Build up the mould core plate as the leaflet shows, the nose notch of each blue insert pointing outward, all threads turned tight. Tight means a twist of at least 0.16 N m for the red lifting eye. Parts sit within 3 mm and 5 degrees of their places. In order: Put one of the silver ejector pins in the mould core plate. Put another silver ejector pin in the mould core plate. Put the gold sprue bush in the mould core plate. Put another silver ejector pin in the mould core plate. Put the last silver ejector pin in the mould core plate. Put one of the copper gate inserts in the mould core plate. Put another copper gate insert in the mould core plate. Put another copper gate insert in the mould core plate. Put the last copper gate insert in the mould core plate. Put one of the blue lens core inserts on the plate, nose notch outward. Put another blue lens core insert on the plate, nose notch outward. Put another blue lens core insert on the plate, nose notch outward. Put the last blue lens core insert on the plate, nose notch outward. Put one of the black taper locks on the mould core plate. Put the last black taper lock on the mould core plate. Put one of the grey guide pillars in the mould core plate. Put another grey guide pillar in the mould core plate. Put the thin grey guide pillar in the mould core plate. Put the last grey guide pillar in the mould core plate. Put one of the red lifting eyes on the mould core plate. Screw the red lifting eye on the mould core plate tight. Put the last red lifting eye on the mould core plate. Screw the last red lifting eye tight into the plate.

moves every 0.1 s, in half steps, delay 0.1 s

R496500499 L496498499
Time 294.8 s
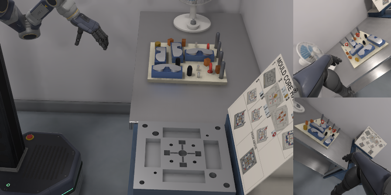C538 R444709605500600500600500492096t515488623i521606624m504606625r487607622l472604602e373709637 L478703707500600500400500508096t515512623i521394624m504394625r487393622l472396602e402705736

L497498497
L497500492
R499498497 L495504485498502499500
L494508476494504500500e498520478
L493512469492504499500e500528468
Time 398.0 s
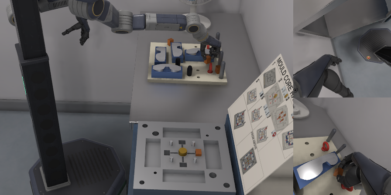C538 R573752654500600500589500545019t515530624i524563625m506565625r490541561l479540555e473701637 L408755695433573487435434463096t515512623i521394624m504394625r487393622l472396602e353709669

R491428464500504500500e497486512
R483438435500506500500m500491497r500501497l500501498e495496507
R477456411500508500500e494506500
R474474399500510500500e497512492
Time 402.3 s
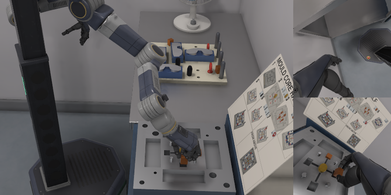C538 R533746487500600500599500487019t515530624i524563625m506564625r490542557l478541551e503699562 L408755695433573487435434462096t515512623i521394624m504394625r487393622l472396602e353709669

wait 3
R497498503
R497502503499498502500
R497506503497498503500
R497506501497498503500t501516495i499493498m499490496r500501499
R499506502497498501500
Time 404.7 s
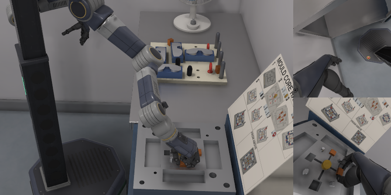C538 R533754487498600498599501488019t515530624i524563625m506564625r490543556l478541551e501702563 L408755695433573487435434463096t515512623i521394624m504394625r487393622l472396602e353709669

R497504501t500508498i499496499m500495498
Rt500499500i500499500m500499500
Rt500498500i500502500m500502500
R497500501t500498500i500503500m500503500
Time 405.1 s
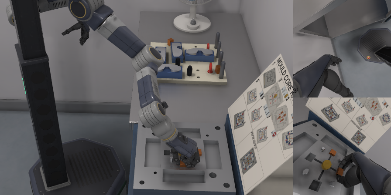C538 R533754487498600498599501488020t515529624i524563625m506564625r490543556l478541551e501702563 L408755695433573487435434463096t515512623i521394624m504394625r487393622l472396602e353709669

R497486501t500497500i500505500m500504500
R499470504t500494500i500507500m500506500r500499502l500499502
R501454518500498500500r500497503l500499504
R504448538500496500500i500503501r500498506l500499503e516492530
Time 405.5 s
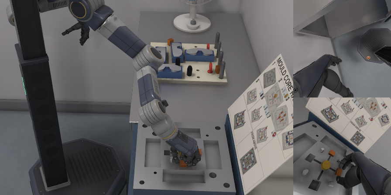C538 R533752487498600498599502488028t515525624i524568625m506569625r490543556l478541552e501702563 L408755695433573487435434462096t515512623i521394624m504394625r487393622l472396602e353709669

R509458568500494500500i500501501r500499504l501499505e514502555
R513472591500492500500l501499504e507514574
R515482603500490500500r500500502l501499504e498520581
R514488605502488501500r500500502e489520582
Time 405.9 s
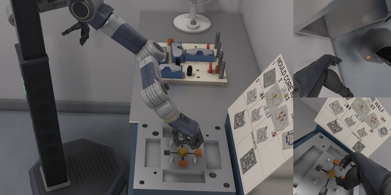C538 R535743501498600497600501493035t515522624i524571626m506572625r490540562l479539557e504702575 L408755695433573487435434463096t515512623i521394624m504394625r487393622l472396602e353709669

R511494606502488501500r500500502e480520582
R511498606502490501500r500500502e473520582
R511498606502490501500r500500502e468518580
R509498605502488501500r500500502e462516578
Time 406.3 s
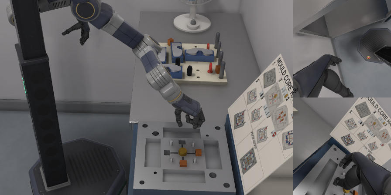C538 R538741525498600497600502501035t515522624i524571626m506572625r490540564l479539559e499707594 L408755695433573487435434463096t515512623i521394624m504394625r487393622l472396602e353709669

R507500606502488501500e455514575
R507500606503490499500e449512572
R508500604503490499500e447508567
R505500605500488500500e444506564
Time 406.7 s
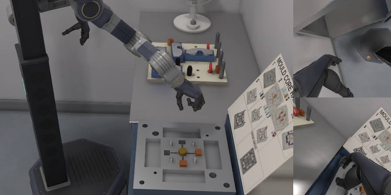C538 R540741548499600498600501509035t515522624i524571626m506572625r490540566l479539559e489711611 L408755695433573487435434463096t515512623i521394624m504394625r487393622l472396602e353709669

R505498605500488500500e441502560
R505498605502490501500e442498554
R503500605502490501500e439496549
R501500606502488501500e438494546
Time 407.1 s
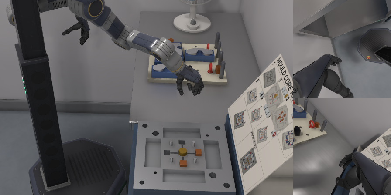C538 R542741572499600498598502518035t515522624i524571626m506572625r490540566l479539559e476711625 L408755695433573487435434463096t515512623i521394624m504394625r487393622l472396602e353709669

R499498605502488501500e441490541
R499498605500490500500e440490536
R499500605501490498500e442488533
R497500604503488499500e448486529
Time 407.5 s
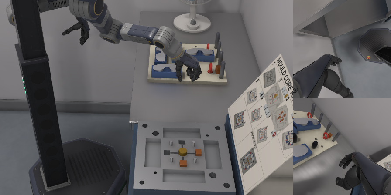C538 R542741596499600498597502526035t515522624i524571626m506572625r490540566l479539559e462709634 L408755695433573487435434463096t515512623i521394624m504394625r487393622l472396602e353709669

R494500605502488501500e452484524
R494500605500488500500e454484523
R494498605500490500500e458484520
R492498605502490501500e464482516
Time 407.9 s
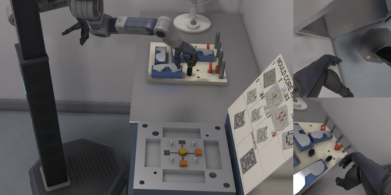C538 R541742620499600498594501534035t515522624i524571626m506572625r490540566l479539559e450706640 L408755695433573487435434463096t515512623i521394624m504394625r487393622l472396602e353709669

R491500604501488498500e466482514
R491500604501488498500e471482514
R489500603502490501500e478482513
R489498603503490499500e482482512
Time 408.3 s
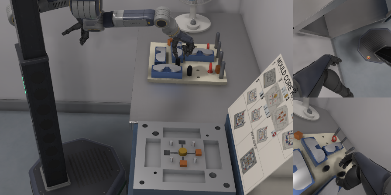C538 R539742644499600498591501542035t515522624i524571626m506572625r490540566l479539559e443702643 L408755695433573487435434463096t515512623i521394624m504394625r487393622l472396602e353709669

R489500603501488498500e485484511
R486500604501488498500e491482511
R484500604500490500500e495482513
R483504601502490501500e499482513
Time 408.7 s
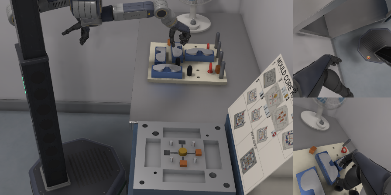C538 R537742668500600499587501550035t515522624i524571626m506572625r490540566l479539559e439698646 L408755695433573487435434463096t515512623i521394624m504394625r487393622l472396602e353709669

R482514598503488499500e503486508
R482524592501490498500e507492505
R485530580501492498500e511496504
R487532564503492499500
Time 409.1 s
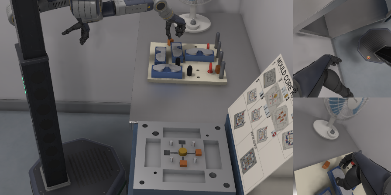C538 R533745690500600499582501557035t515522624i524571626m506572625r490540566l479539559e440695648 L408755696433573487435434463096t515512623i521394624m504394625r487393622l472396602e353709669

R490530541
R494526521
R497516507
hold
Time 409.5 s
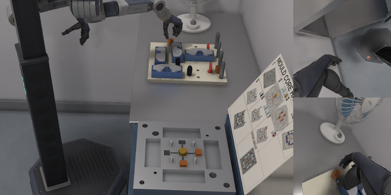C538 R531752701500600499580500559035t515522624i524571626m506572625r490540566l479539559e443695648 L408755696433573487435434463096t515512623i521394624m504394625r487393622l472396602e353709669

hold
hold
R499498497500498500500
hold
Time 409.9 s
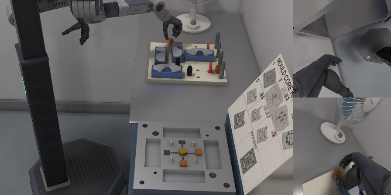C538 R531753701500600500580500560035t515522624i524571626m506572625r490540566l479539559e443696648 L408755695433573487435434463096t515512623i521394624m504394625r487393622l472396602e353709669

hold
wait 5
R500498494
hold
R500500496
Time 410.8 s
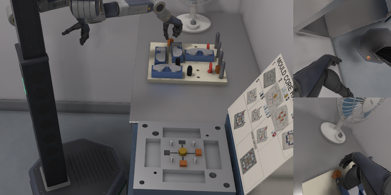C538 R531753701500600499580500560035t515522624i524571626m506572625r490540566l479539559e443696648 L408755695433573487435434463096t515512623i521394624m504394625r487393622l472396602e353709669

hold
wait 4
R498504495502502501500
R496512494502504501500
R497518497
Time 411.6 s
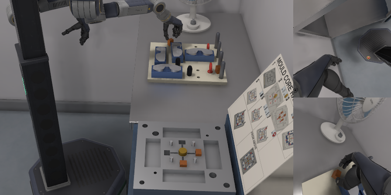C538 R531753701500600500580500560035t515522624i524571626m506572625r490540566l479539559e443696648 L408755695433573487435434463096t515512623i521394624m504394625r487393622l472396602e353709669

R497518497
R500510496
hold
hold
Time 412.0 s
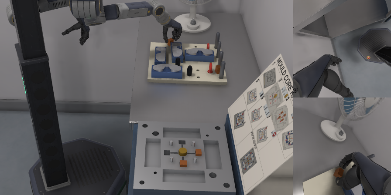C538 R531757700500600500581500559035t515522624i524571626m506572625r490540566l479539559e443697647 L408755695433573487435434463096t515512623i521394624m504394625r487393622l472396602e353709669

hold
Rt500505500i500494500m500495500
hold
Rt500505500i500494500m500495500
Rt500504500i500494500m501495500
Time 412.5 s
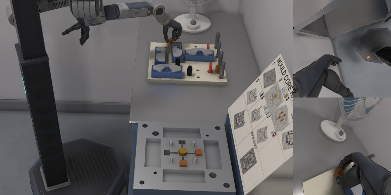C538 R531757700500600500581500559027t515526624i524566626m506568625r490540566l479539559e443697647 L408755695433573487435434463096t515512623i521394624m504394625r487393622l472396602e353709669

Rt500504500i500494500m501495500
Rt500499500m500495500
Rt500499500i499499499m500495500
Rt501507498i499495498m500498499r500500499
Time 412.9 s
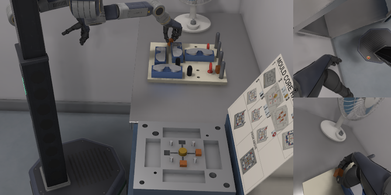C538 R531757700500600500581500559022t514526625i524562626m506563626r490540566l479539559e443697647 L408755695433573487435434463096t515512623i521394624m504394625r487393622l472396602e353709669

Rt502516496i499493498m500497498r500500497l500500498
Rt502521494i499491498m499495497l501500497
R499490497m499493497r500500497
R499474497t502518495i498490497r500500497l501501497
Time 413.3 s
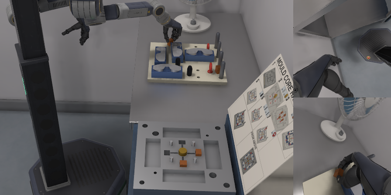C538 R531757700500600500581500559019t514528624i524562626m506563625r490540563l479539557e443697647 L408755695433573487435434463096t515512623i521394624m504394625r487393622l472396602e353709669

R500452496500502500500i498489496r500500497e491480511
R501434487500504500500r500500497l500500498e488474514
R506428468500510500500r500500497l500500498e487476512
R514432439500520500500e484484509
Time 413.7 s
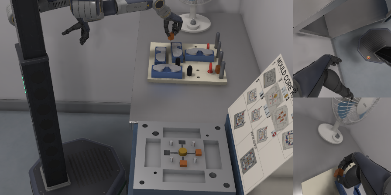C538 R531746699500600500582500557019t514528624i524561626m506563625r490540560l479540554e441694649 L408755696433573487435434463096t515512623i521394624m504394625r487393622l472396602e353709669

R520448413500530500500i498490497r500501497l500501498e483492504
R519470398500534500500e486500498
R520482392500536500500e491504496
R519492389500536500500r500501499l500501499e496508494
